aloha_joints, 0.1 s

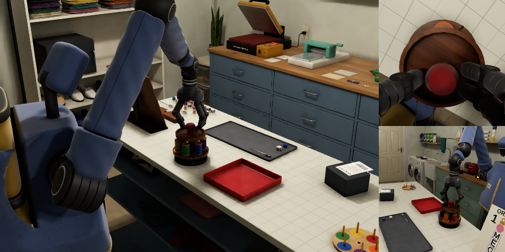R joints 150 -10 -132 100 -25 50 -105, 627 233 157, -1 0 -100, 68 -73 0, 45, tips 0 -34 176, 15 33 178, -15 33 178. Torso joints 461. Camera -105 -1404 899, 38 84 -38, 91 -41 -2
[2.617, -0.182, -2.296, 1.749, -0.434, 0.865, -1.827, 0.30, 0.000, -0.034, 0.176, 0.015, 0.033, 0.178, -0.015, 0.033, 0.178, 0.461]

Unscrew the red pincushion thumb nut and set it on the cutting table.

[2.564, -0.146, -2.219, 1.743, -0.583, 0.838, -1.410, 0.30, 0.000, -0.034, 0.176, 0.015, 0.033, 0.178, -0.015, 0.033, 0.178, 0.461]
